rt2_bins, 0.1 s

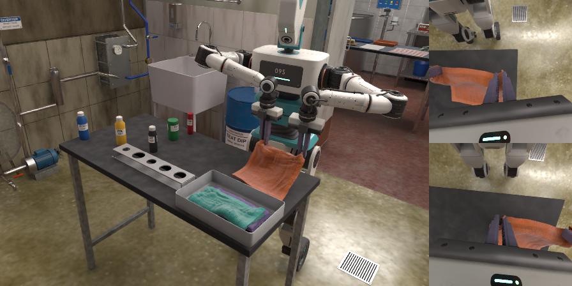R 318 28 119, -2 1 -100, 16 99 1, 8. L 356 213 131, -12 -1 -99, -2 100 -1, 9. Base. Camera 1604 547 791, -77 -46 -45, -53 85 3

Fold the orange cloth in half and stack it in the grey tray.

0 138 126 144 126 122 129 241 137 127 143 128 120 127 254 128 128 128
